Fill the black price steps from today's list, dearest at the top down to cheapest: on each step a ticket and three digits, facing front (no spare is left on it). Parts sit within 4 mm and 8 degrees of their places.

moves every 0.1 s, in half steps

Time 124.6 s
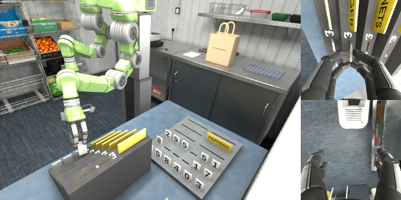C531 R386630503500600500564500423126t518426647i518574647m482574647r482426647e409596572 L435636382516590459565459436000t518508646i518492646m482495645r482505645e459605472

L506518499
hold
hold
hold
hold
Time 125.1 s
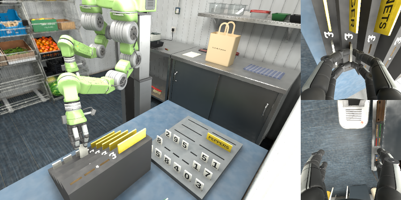C531 R386630503500600500564500423126t518426647i518574647m482574647r482426647e409596572 L436638382516590460565460435000t518508646i518492646m482495645r482505645e460606472

L502504501499500502500
L503508502499500504500
L502508507
L500502510502500501500
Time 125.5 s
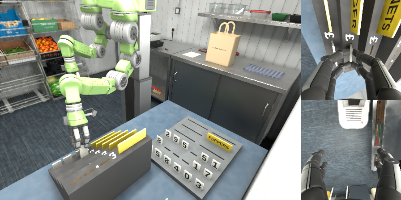C531 R386630503500600500564500423126t518426647i518574647m482574647r482426647e409596572 L436640382514591460566461435000t518508646i518492646m482495645r482505645e460606473

L503498502513498506500
L509498492527496511500
L511500483534496515500
L510504477537496514500
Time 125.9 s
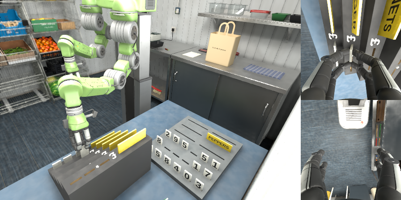C531 R386630503500600500564500423126t518426647i518574647m482574647r482426647e409596572 L437641380507597478570480431000t518508646i518492646m482495645r482505645e459601465

L511510476537498514500
L512516479534498512500
L507512488521500509500
L502502497508500503500i501526485
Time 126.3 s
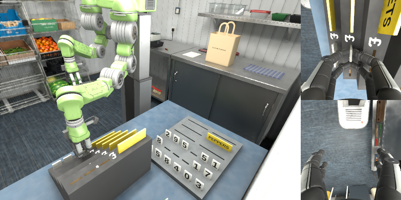C531 R386630503500600500564500423126t518426647i518574647m482574647r482426647e409596572 L439643377500600499571499430000t518508646i518492646m482495645r482505645e459594451

Li501526485
Li501526485
Li501526485
Li501526485
Lt500491496i501514494m500512494r500488494
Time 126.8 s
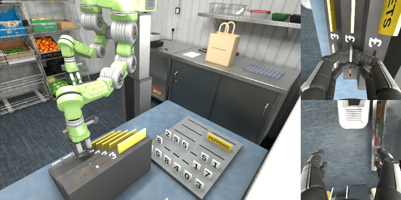C531 R386630503500600500564500423126t518426647i518574647m482574647r482426647e409596572 L439643377500600499571499430000t518508646i518492646m482495645r482505645e459593451

Lt499500500i500501500m500501500r500499500
Lt500501500i500499500m500499500r500501500
L499498504t500501500i500498500m500499500r500501500
Lt500502499i500498499m500498499r500502499
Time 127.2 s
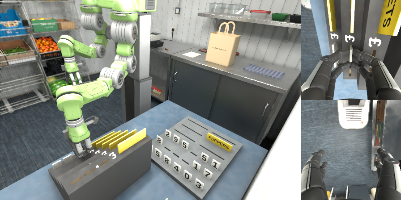C531 R387630503500600500564500423126t518426647i518574647m482574647r482426647e409596572 L439643377500600499571499430004t518510647i518490647m482493646r482507646e459593451

Lt500502499i500498499m500498499r500502499
Lt500503500i500498500m500498500r500502500
Lt500501500m500497500r500503500
L500494503t500502500i500497500m500495501r500505501
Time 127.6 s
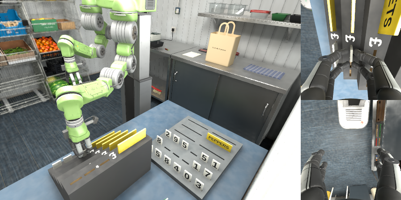C531 R387630503500600500564500423126t518426647i518574647m482574647r482426647e409596572 L438643377500600499571499430009t518513646i518488646m482491646r482509645e459593451

L499490504m500495501
L503476505497498500500t501503500i500497500m500495501r500505501
L511454506493496502500
L527432508488492506500m500497500
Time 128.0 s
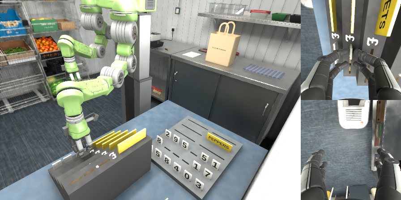C531 R386630503500600500564500423126t518426647i518574647m482574647r482426647e409596572 L439638377500600496572498431014t518515646i518485646m482486647r482514646e460592453

L550422514480484509500i500499500
L572420519476478511500m500499500
L583424520474476513500e535516549
L591432521477476513500e534526537
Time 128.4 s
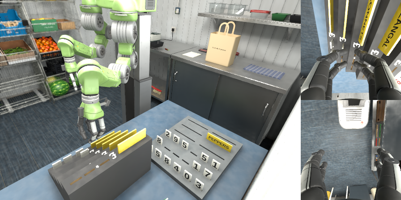C531 R387630503500600500564500423126t518426647i518574647m482574647r482426647e409596572 L452622380493598479581493442015t519516646i518484646m482484646r482515646e467592463

L596442520480474512500e534520532
L601450521484472513500e533514526
L605458522487470513500e530508524
L607466526490470513500e531506519
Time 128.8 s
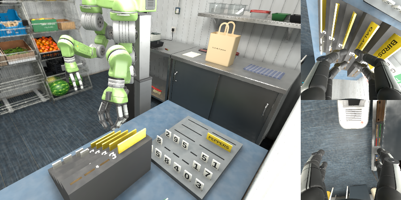C531 R386630503500600500564500423126t518426647i518574647m482574647r482426647e409596572 L473611384490593465592495461015t519516646i518484646m482484647r482515646e473596469

L609474530493470512500e529506515
L609484533496468512500
L609494536497466513500
L607504542502466514500e526502516
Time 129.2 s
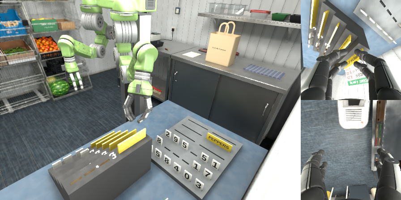C531 R387630503500600500564500423126t518426647i518574647m482574647r482426647e409596572 L497607390490590458598504483015t519516646i518484646m482484647r482515646e479596474

L602514545504464514500e524508511
L596526553507462511500e518510517
L588536560508462509500
L579548565512460507500
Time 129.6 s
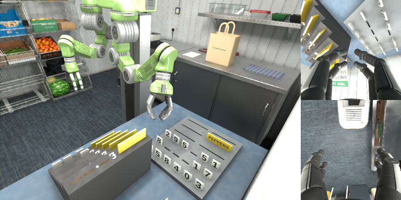C531 R387630503500600500564500423126t518426647i518574647m482574647r482426647e409596572 L517613401492591459599513510015t519516646i518484646m482484647r482515646e483598477

L568556569515458507500
L555564569518456504500
L544574570520454501500
L531580563521454499500
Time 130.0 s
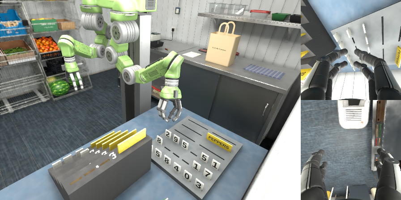C531 R387630503500600500564500423126t518426647i518574647m482574647r482426647e409596572 L530626416500595469590514542015t519516646i518484646m482484647r482515646e481602483

L522582553521456496500
L513574538519462492500
L506562525516470492500
L501548511512480494500
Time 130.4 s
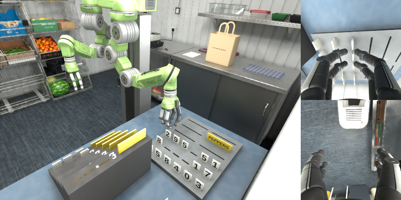C531 R387630503500600500564500423126t518426647i518574647m482574647r482426647e409596572 L533642425510598484574504567015t519516646i518484646m482484647r482515646e477608487

L501536506507488495500
L500524503502494497500
L499510502
hold
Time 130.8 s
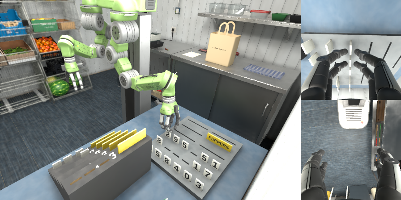C531 R387630503500600500564500423126t518426647i518574647m482574647r482426647e409596572 L534648426513598488570500571015t519516646i518484646m482484647r482515646e476611487

L499498502500500500500
hold
L499506502
L499522502
L499530502t500499499i500502499m500503499r500498499
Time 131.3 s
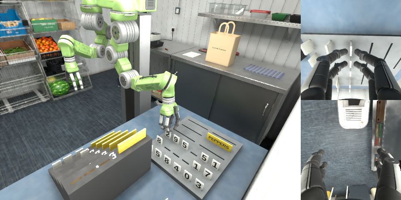C531 R387630503500600500564500423126t518426647i518574647m482574647r482426647e409596572 L534650426513598488570500571015t519516646i518484646m482484647r482515646e476611488

L500528500t500494498i500510497m500510497r500490497
L502518501t500499500i500503499m500503499r500497499
L500508503t500493498i500510496m500510496r500490496
Lt500502502i500496502m500496502r500505502
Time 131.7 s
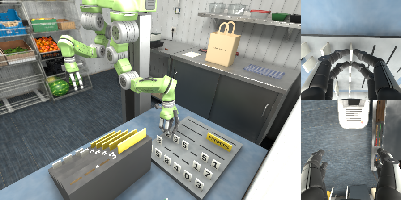C531 R387630503500600500564500423126t518426647i518574647m482574647r482426647e409596572 L534654426513598488570500571006t519512645i518490644m482490645r482509645e476613488

Lr500505502
Lm500499503r500501503
Lt500502500m500503501
Lm500505500
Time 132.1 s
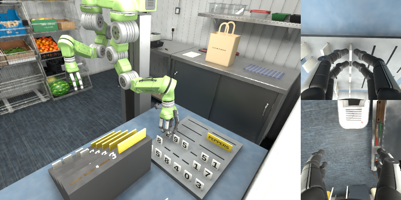C531 R387630503500600500564500423126t518426647i518574647m482574647r482426647e409596572 L534655426513598488570500571011t519514647i518486646m482489647r482511647e475613488

Lm500506500r500495500
Lm500505500r500494500
Lt500494498i500509497m500508496r500491496
Lt500498500i500502500m500503499r500497499
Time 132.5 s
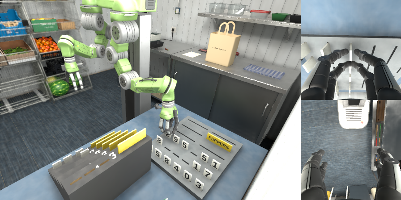C531 R387630503500600500564500423126t518426647i518574647m482574647r482426647e409596572 L534655426513598488570500571010t519514646i518487646m482494647r482507647e475613488

Lt500496500i500504500
Lt500498501i500502501m500502500r500498500
Lt500496501i500504501
Lt499500500i500501500r500498499
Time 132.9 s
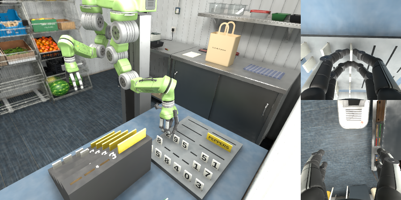C531 R387630503500600500564500423126t518426647i518574647m482574647r482426647e409596572 L534654426513598488570500571004t519510647i518491647m482493647r482507647e475613488

Lt500494497i500510495m500512494r500488494
Lt500487493i500520489m500521488r500479488
L500500500t500483491i500524486m500527484r500473484
Lr500474485
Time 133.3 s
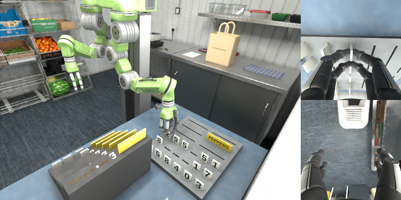C531 R387630503500600500564500423126t518426647i518574647m482574647r482426647e409596572 L534655426513598488570500571000t519509646i518493646m482495646r482505646e476613488

hold
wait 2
L499496502
L499488502
L499484502
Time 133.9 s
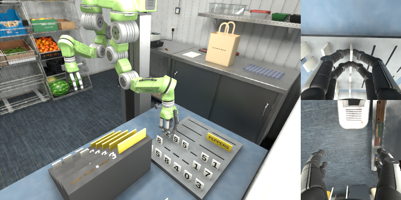C531 R387630503500600500564500423126t518426647i518574647m482574647r482426647e409596572 L534654426513598488570500571000t518509646i518493645m482495646r482505646e476613488

L500482503
L500482503
L500482500
L500482500
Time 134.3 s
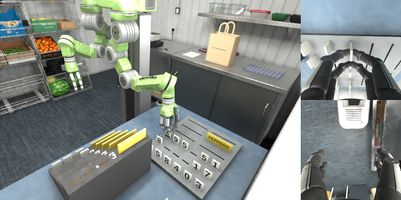C531 R387630503500600500564500423126t518426647i518574647m482574647r482426647e409596572 L534650426513598488570500571000t518509646i518493645m482495646r482505646e476611488

L499476502
L500480503
L500488503
hold
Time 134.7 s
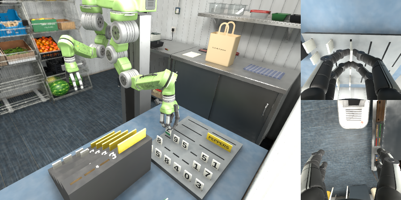C531 R387630503500600500564500423126t518426647i518574647m482574647r482426647e409596572 L534647426513598488570500571000t518509646i518493645m482495646r482505646e476610487

hold
hold
L498470499501510496500
L497440495502524488500
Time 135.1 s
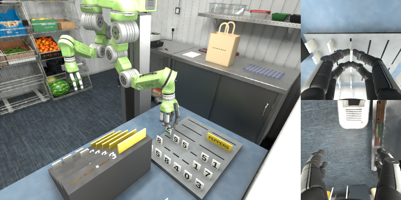C531 R387630503500600500564500423126t518426647i518574647m482574647r482426647e409596572 L534642425514598487574498568000t518509646i518493645m482495646r482505646e477609487

L496424486502534484500
L493422479501538483500
L487418464501544480500
L479418450502548478500
